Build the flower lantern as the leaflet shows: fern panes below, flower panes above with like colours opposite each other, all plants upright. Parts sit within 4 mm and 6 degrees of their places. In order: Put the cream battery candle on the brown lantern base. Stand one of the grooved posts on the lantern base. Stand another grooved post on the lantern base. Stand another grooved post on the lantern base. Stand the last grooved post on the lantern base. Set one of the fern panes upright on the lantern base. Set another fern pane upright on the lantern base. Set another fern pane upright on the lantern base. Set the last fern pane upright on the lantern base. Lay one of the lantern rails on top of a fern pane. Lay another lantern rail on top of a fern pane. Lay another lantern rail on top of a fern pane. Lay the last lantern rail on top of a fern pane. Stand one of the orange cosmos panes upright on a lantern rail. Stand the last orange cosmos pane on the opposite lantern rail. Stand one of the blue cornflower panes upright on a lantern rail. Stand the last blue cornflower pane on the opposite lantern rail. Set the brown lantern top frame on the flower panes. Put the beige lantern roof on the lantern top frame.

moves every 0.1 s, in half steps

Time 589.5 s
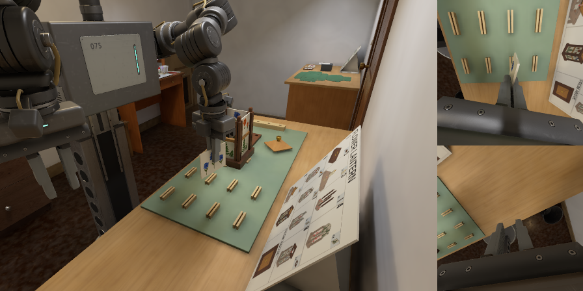C528 R439560326500600500432500427022e379479326 L498582392501600499571499430002e500497450

L509414566502542501500
L510424574502542501500
L512436583502542501500
L514446587502542501500
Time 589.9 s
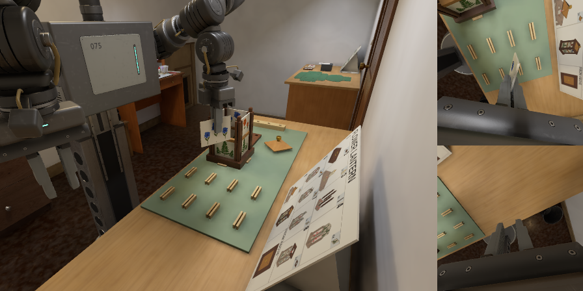C528 R439560326500600500432500427022e379479326 L500568406500600500549499413002e506483464

L514456591502542501500
L514464594502542501500
L514472594502542501500e529464589
L514480594502540501500e526468587
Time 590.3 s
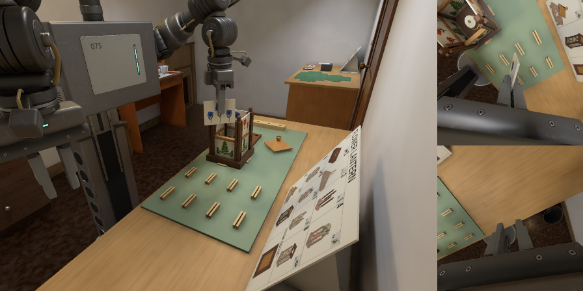C528 R439560326500600500432500427022e379479326 L502562422500600500526500403002e513475481

L512486593500540500500
L513490588500542500500
L512494583502542501500
L512496575502542501500
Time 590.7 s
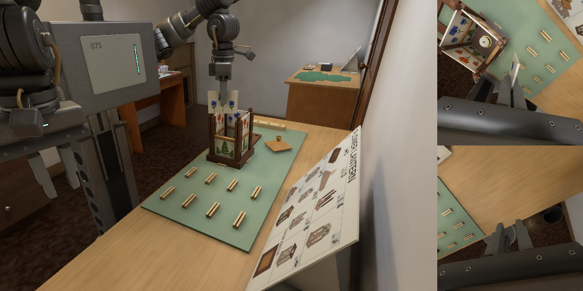C528 R439560327500600500432500427022e379479326 L505559441500600500494500400002e517471498

L510500567502540501500
L509502559500540500500
L506502548500540500500
L504502534500540500500e499494531
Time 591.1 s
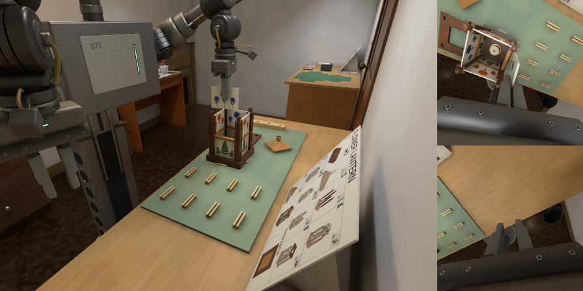C528 R439560327500600500432500427022e379479326 L507560452500600499467499405002e519471509

L503502521501534498500
L502500508501524498500
L501500503500512500500
L500500500
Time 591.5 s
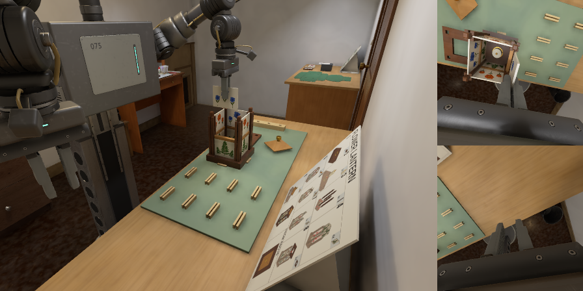C528 R439560326500600500432500427022e379479326 L507560454500600500454500411002e519470511

hold
hold
hold
L498516499
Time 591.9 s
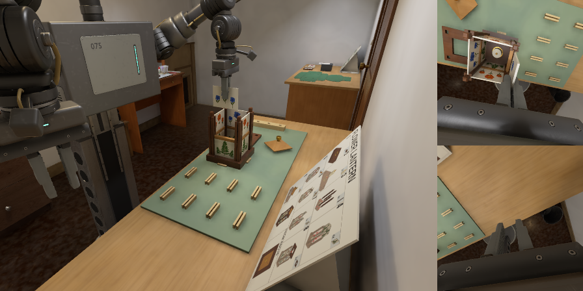C528 R439560326500600500432500427022e379479326 L507560454500600500454500411002e519470512

L500534500500502500500
L500544500
L500542500
L499540502
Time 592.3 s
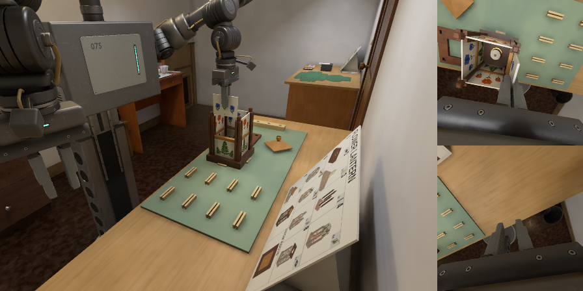C528 R439560326500600500432500427022e379479326 L507568454500600500453500412002e522475509

L499546502
L499562502
L500578500e520548475
L500580500
